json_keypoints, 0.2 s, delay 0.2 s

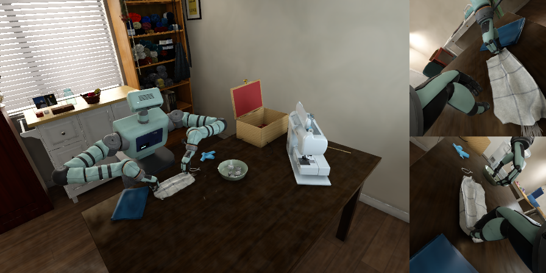R 431 -151 28, 0 0 -100, 55 84 0, 0, tips 14 39 104, 16 50 105, 5 42 105. L 499 38 92, 0 0 -100, -40 92 0, 25, tips 13 -21 104, 18 -58 105, 4 -58 105. Base. Camera 1388 -509 845, -70 54 -47, 65 76 -8
{"right": {"points": [431.8, -151.1, 147.7, 425.9, -159.8, 27.7, 436.8, -143.0, 27.6], "thumb": [14.3, 39.2, 104.3], "index": [16.2, 50.4, 104.8], "middle": [5.3, 41.9, 104.6]}, "left": {"points": [499.1, 37.9, 212.3, 489.9, 58.2, 92.3, 507.7, 17.2, 92.3], "thumb": [12.7, -20.7, 104.3], "index": [17.9, -58.1, 105.1], "middle": [3.7, -57.9, 105.1]}, "base": [0.0, 0.0, 0.000]}

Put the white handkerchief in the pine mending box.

{"right": {"points": [430.2, -151.2, 146.4, 424.2, -160.0, 26.5, 435.4, -143.0, 26.4], "thumb": [14.3, 44.2, 101.3], "index": [17.2, 45.4, 102.8], "middle": [4.3, 43.9, 103.7]}, "left": {"points": [498.6, 38.2, 212.1, 489.5, 58.4, 92.1, 507.4, 17.5, 92.2], "thumb": [12.7, -20.8, 104.3], "index": [17.6, -58.3, 104.9], "middle": [3.7, -57.9, 105.0]}, "base": [0.0, -0.1, 0.000]}
